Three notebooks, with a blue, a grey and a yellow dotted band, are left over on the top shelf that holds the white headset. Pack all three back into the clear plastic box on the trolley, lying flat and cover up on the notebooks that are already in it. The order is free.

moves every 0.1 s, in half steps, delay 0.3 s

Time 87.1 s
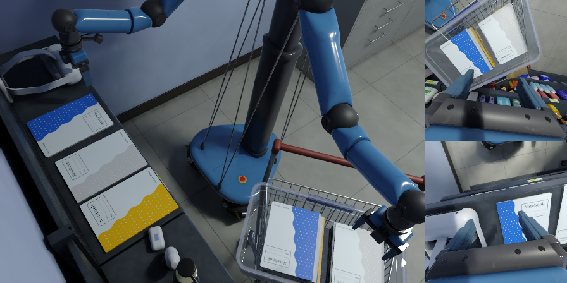C555 R397739483500600500559500419094e459702528 L625737336500600500559500419094e604697411

hold
R508500509498500506500 L485504508498504499500
R518502521496500513500 L461512516494508498500
R530506537493498521500 L436518527492514497500
R537510553491498528500 L419522534491518495500
R540512570490496530500 L411524540491520495500
R537516586489496528500 L406524540491522497500
R528520594489498521500 L404524540490522499500
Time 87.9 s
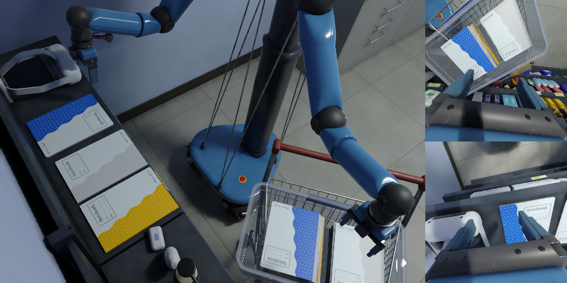C555 R403740490484599495559505420094e470717536 L612741341502600494551494414094e596709418

R514524597491498516500 L404526542490522499500
R499526599491498508500 L404524542491520497500
R488528599493500502500 L404524542492520497500
R477528594494502498500 L403522544492522499500
R468526589494502494500 L403520544492522499500
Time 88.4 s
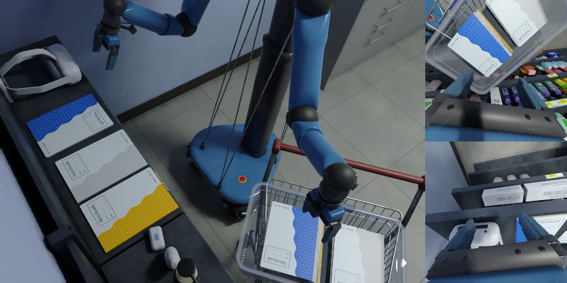C555 R409746515467593484560508421094e489733556 L586748353503599484532484407094e583724434

R468522578494502492500 L405520544491522501500
R470518564496502492500 L405518544491520501500
R478510539499502496500 L404518546492520499500
R491504516 L404516546494522500500
R499500502 L406514549493522502500
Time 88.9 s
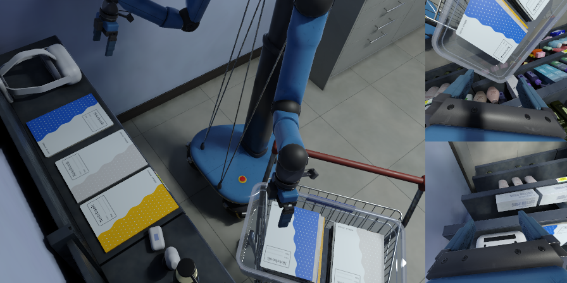C555 R402753538472594479560500420094e488734565 L560753365500597475513475404094e575732450

L406514549493520502500
L407512551495520503500
L406508553495520503500
L404506552495520503500
L406508555496520501500
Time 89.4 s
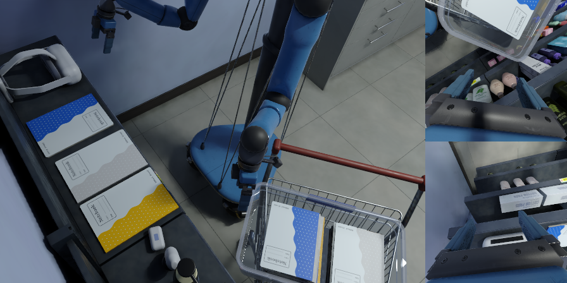C555 R401753539472594480559500419094e487734565 L534757379494595469494469405094e570736461

L408506556496520501500
L408502556497520501500
L407500558499520502500
L409498558499520502500
L410498561497520501500
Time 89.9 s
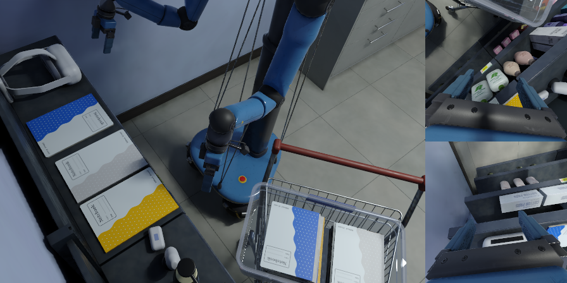C555 R401753540472594480559500419094e487734565 L508759395488594467476465409094e566737467

L410496563497518501500
L410494563500518500500
L411492563502518501500
L411492563500518500500
L411492563500518500500
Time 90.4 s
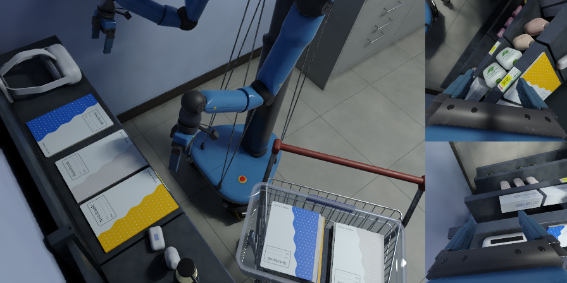C555 R401753540472594480559500419094e487734565 L483758412482593468461463416094e557735469

L413490564501518498500
L413490566501518498500
L413490566502518501500
L415488566502518501500
L415490564501518498500
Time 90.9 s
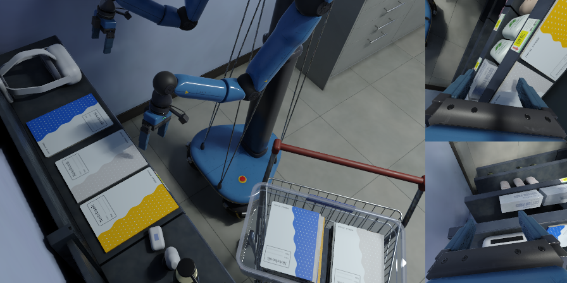C555 R401753539472594480559500419094e487734565 L459756430478593471446464424094e542729471

L415490564501518498500
L415490566501516498500
L415492566501516498500
L415496566501516498500
L417500565503516499500
